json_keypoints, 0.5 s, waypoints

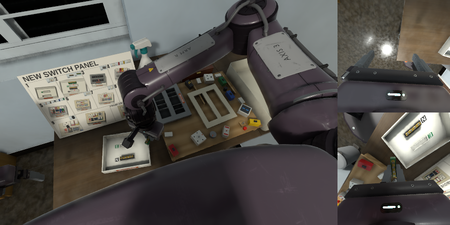R 351 -27 118, 0 -1 -100, 70 71 -1, 13. L 332 421 126, 0 0 -100, 0 -100 0, 110. Base. Head -20 60. Camera 117 -20 696, 47 -17 -87, -34 -94 0
{"right": {"points": [351.7, -26.6, 237.9, 339.9, -39.1, 118.0, 362.9, -15.6, 117.8]}, "left": {"points": [332.4, 421.6, 246.2, 332.0, 356.5, 126.2, 332.1, 486.5, 126.1]}, "base": [0.0, 0.0, 0.000], "head": [-0.348, 1.049]}

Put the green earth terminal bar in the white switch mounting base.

{"right": {"points": [387.5, 63.6, 227.7, 377.7, 63.0, 107.7, 397.6, 62.5, 107.7]}, "left": {"points": [332.5, 421.5, 246.5, 332.2, 356.4, 126.6, 332.3, 486.4, 126.5]}, "base": [-0.3, 0.0, 0.000]}
